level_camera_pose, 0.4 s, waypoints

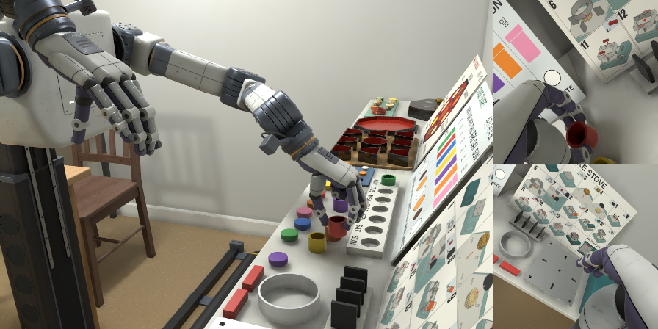R -181 157 576, 0 100 0, 92 0 -38, 96, tips 15 -12 123, 21 106 124, 4 106 125, -13 107 122, -28 104 102. L 148 386 769, 6 100 -3, -92 6 38, 27, tips 15 -26 124, 24 -67 125, 6 -68 125, -10 -40 59, -21 -40 54. Base. Camera 459, -2 33 94, 100 5 0
R455539394500600500592500462096t500500500i500500500m500500500r500500500l500500500 L537597442506600497408506538027t500500500i500500500m500500500r500500500l500500500 B500500500

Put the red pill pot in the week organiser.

L551597464511599495408512538011t501486496i500506498m500507497r500499498l500499498
